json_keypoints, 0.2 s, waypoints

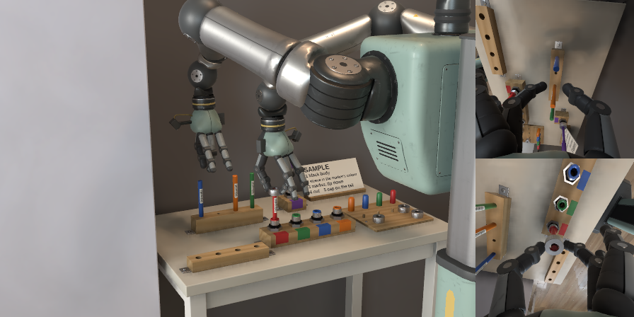R 479 149 145, -3 -2 -100, -92 -40 4, 26, tips 0 -24 145, 23 78 145, 0 20 146, -23 78 145. L 630 272 182, -5 0 -100, 100 0 -5, 25, tips 0 22 145, 23 -103 129, 0 -20 147, -23 -99 132. Base. Camera -890 857 647, 88 -39 -27, -41 -91 -2
{"right": {"points": [482.4, 151.3, 264.5, 499.8, 158.0, 143.7, 457.4, 139.5, 145.4], "thumb": [0.0, -23.6, 144.6], "index": [23.0, 77.7, 144.9], "middle": [0.0, 20.4, 146.0], "ring": [-23.0, 77.7, 145.4]}, "left": {"points": [635.7, 271.7, 302.2, 652.0, 272.2, 181.2, 607.5, 272.2, 183.4], "thumb": [0.0, 21.8, 144.9], "index": [23.0, -102.6, 128.8], "middle": [0.0, -20.5, 147.0], "ring": [-23.0, -99.2, 132.2]}, "base": [0.0, 0.0, 0.000]}

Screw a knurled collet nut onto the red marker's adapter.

{"right": {"points": [481.8, 151.9, 235.5, 492.5, 155.8, 115.0, 463.8, 143.3, 116.1], "thumb": [0.0, -13.1, 141.6], "index": [23.0, 77.6, 144.9], "middle": [0.0, 5.7, 141.0], "ring": [-23.0, 77.6, 145.4]}, "left": {"points": [635.6, 271.7, 302.3, 652.0, 272.2, 181.3, 607.3, 272.2, 183.6], "thumb": [0.0, 21.8, 144.8], "index": [23.0, -101.8, 129.4], "middle": [0.0, -20.6, 146.9], "ring": [-23.0, -103.8, 127.7]}, "base": [0.0, -0.1, 0.000]}
